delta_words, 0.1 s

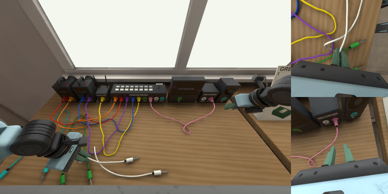R 415 377 299, 0 91 42, 100 1 0, 26. L -245 467 102, 24 97 -3, -13 0 -99, 4. Base. Head 0 46. Camera 504, 0 72 70, 100 0 0

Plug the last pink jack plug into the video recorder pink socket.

R right 0 L right 1 away 1 open 22 B500500500
